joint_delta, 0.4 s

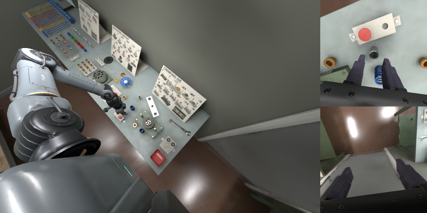R joints 4 136 -4 108 -73 44 112, 355 -504 611, 0 0 -100, 0 100 0, 94. L joints 32 84 -95 109 -29 -22 72, 186 459 87, 0 0 -100, 50 86 0, 38. Torso joints 684. Base. Head 45 69. Camera 200 39 931, 26 26 -93, 71 -71 0

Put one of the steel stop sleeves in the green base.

L497498498494505501497500 B500500500 E499500
